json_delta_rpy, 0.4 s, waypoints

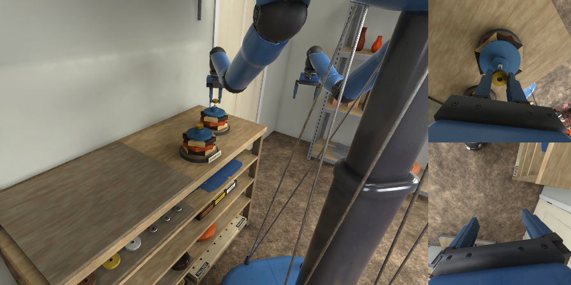R 636 -261 189, 0 0 -100, 46 89 0, 94. L 683 214 167, 0 0 -100, -23 -97 0, 33. Base. Camera -510 489 613, 85 -20 -49, -20 -98 5

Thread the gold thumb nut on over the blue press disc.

{"right": {"position": {"x": -0.2, "y": 0.4, "z": 0.0}}, "left": {"position": {"x": 10.8, "y": -0.6, "z": -4.8}, "grip": 0.25}, "base": {"forward": -0.1, "left": -0.4, "turn_left": 0.0}}
